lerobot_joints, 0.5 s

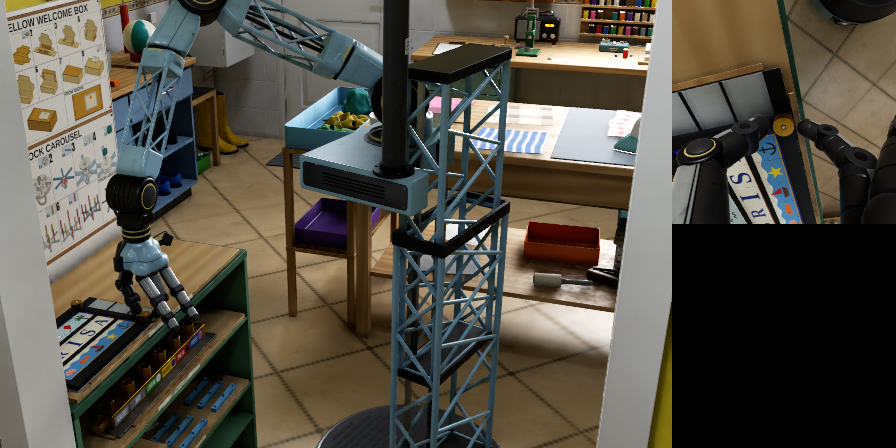R joints -37 58 32 106 -55 34 -75, 363 559 54, 1 0 -100, -100 -2 -1, 32, tips 0 -29 176, 30 122 159, 0 26 179, -30 124 158. Torso joints 687. Base. Camera -979 1643 978, 55 -74 -40, -80 -59 -1
{"j1.pos": -37.2, "j2.pos": 57.8, "j3.pos": 31.9, "j4.pos": 105.6, "j5.pos": -55.0, "j6.pos": 33.6, "j7.pos": -75.5, "grip.pos": 21, "thumb_x.pos": 0.0, "thumb_y.pos": -28.7, "thumb_z.pos": 176.2, "index_x.pos": 30.3, "index_y.pos": 122.2, "index_z.pos": 159.3, "middle_x.pos": 0.0, "middle_y.pos": 26.2, "middle_z.pos": 178.6, "ring_x.pos": -30.3, "ring_y.pos": 123.6, "ring_z.pos": 157.8, "t1.pos": 687.4, "forward.pos": 0.0, "left.pos": 0.0, "turn_left.pos": 0.0}

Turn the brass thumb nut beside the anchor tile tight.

{"j1.pos": -30.6, "j2.pos": 62.0, "j3.pos": 41.0, "j4.pos": 105.7, "j5.pos": -65.2, "j6.pos": 39.8, "j7.pos": -121.6, "grip.pos": 16, "thumb_x.pos": 0.0, "thumb_y.pos": -24.2, "thumb_z.pos": 176.2, "index_x.pos": 30.3, "index_y.pos": 124.2, "index_z.pos": 157.3, "middle_x.pos": 0.0, "middle_y.pos": 21.2, "middle_z.pos": 178.6, "ring_x.pos": -30.3, "ring_y.pos": 124.9, "ring_z.pos": 156.7, "t1.pos": 687.7, "forward.pos": 0.1, "left.pos": 0.0, "turn_left.pos": 0.0}
